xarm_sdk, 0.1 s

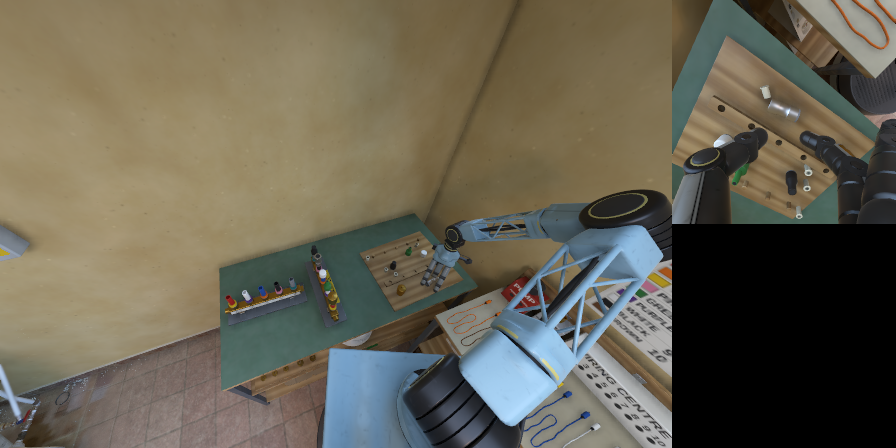R 640 -259 145, 1 0 -100, -85 53 -1, 42, tips 0 -34 176, 30 123 159, 0 32 178, -30 124 157. Base. Head 3 47. Camera 20 207 1104, 68 4 -73, 5 -100 0
arm.set_servo_cartesian([639.5, -259.5, 145.0, -179.6, 0.4, -121.9])
arm.set_gripper_position(236)
arm.move_thumb(0.0, -33.8, 175.9)
arm.move_index(30.3, 122.9, 158.6)
arm.move_middle(0.0, 31.7, 178.3)
arm.move_ring(-30.3, 124.5, 157.1)
base.move(0.0, 0.0, 0.0)
head.move(3.1, 47.0)

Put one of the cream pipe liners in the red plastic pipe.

arm.set_servo_cartesian([647.0, -302.4, 108.8, -178.9, 0.2, -114.4])
arm.set_gripper_position(237)
arm.move_thumb(0.0, -34.3, 175.8)
arm.move_index(30.3, 125.4, 156.2)
arm.move_middle(0.0, 32.0, 178.2)
arm.move_ring(-30.3, 124.1, 157.5)
